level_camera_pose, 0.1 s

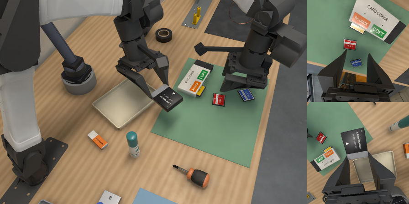R -5 517 434, 24 94 -25, -77 3 -64, 54. L 184 558 495, -6 100 2, 26 0 97, 60. Camera 1417, -3 80 60, 100 3 0
R499629359524594475423503436054 L546639374494600502526500597060

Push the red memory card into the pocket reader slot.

R499629358524594475423503436044 L545641370494600502523500597060
